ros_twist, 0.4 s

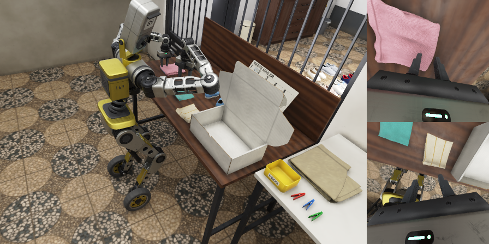R 304 -134 1041, 0 0 -100, 47 -88 0, 50. L 452 382 838, -1 0 -100, -100 3 1, 32. Base. Camera -437 -1236 1824, 44 63 -64, 86 -51 8

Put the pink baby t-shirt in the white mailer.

right_twist: {linear: {x: 0.000, y: 0.000, z: 0.000}, angular: {x: 0.00, y: 0.00, z: 0.00}}
right_gripper: {position: 0.050}
left_twist: {linear: {x: -0.003, y: -0.003, z: -0.043}, angular: {x: 0.00, y: 0.00, z: 0.00}}
left_gripper: {position: 0.032}
cmd_vel: {linear: {x: 0.000, y: 0.000}, angular: {z: 0.000}}
